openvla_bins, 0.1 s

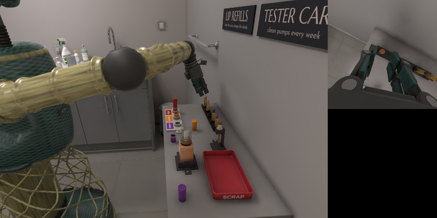R 200 -100 1013, 42 78 47, 22 41 -88, 36. Camera 473, -5 -90 -44

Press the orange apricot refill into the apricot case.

129 128 129 128 128 128 82
